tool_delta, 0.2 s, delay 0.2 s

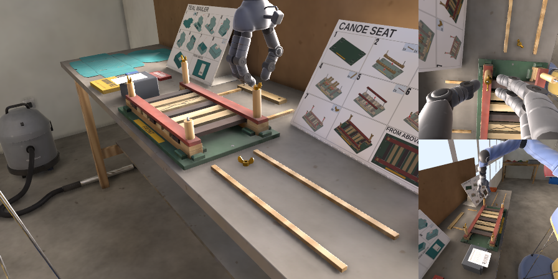R 97 257 885, 0 100 0, -86 -1 -50, 31, tips 0 -28 177, 15 26 178, -15 26 178. Base. Camera 1244, -3 43 90, 100 8 0

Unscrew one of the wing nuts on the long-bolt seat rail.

R500500524500500500485t500508500i500492500m500492500 B500500500
